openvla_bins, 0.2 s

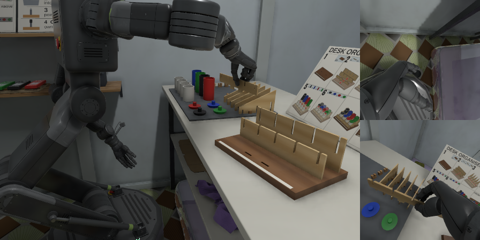R 224 -141 928, 0 81 59, 95 -18 24, 0, tips 15 40 124, 24 54 125, 6 55 125, -10 42 56, -22 42 51. L -255 222 1378, 78 59 -22, 15 -51 -85, 96, tips 15 12 123, 21 -106 124, 4 -106 125, -13 -107 122, -28 -104 102. Base. Camera 1091, -1 -94 -34

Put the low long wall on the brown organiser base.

127 140 84 128 123 128 0 128 128 128 128 128 128 128 128 128 128 128 128 128 128 128 128 128 128 128 128 128 255 128 128 128 128 128 128 128 128 128 128 128 128 128 128 128 128 128 128
